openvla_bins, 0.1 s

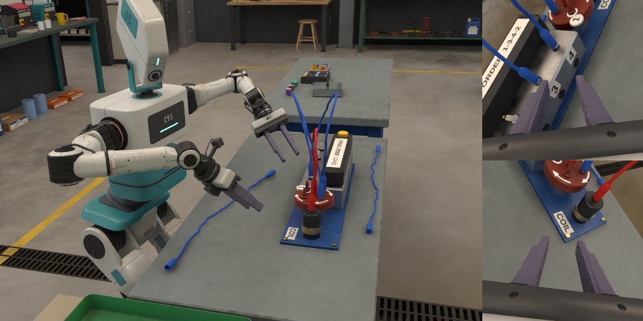R 33 127 1495, 67 55 51, 57 6 -82, 44. L 170 -20 1838, 47 82 -33, -88 45 -14, 44. Base. Camera 826, -4 -92 -38

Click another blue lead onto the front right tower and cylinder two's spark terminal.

119 132 125 119 123 134 87 126 129 133 141 133 128 87 128 128 128
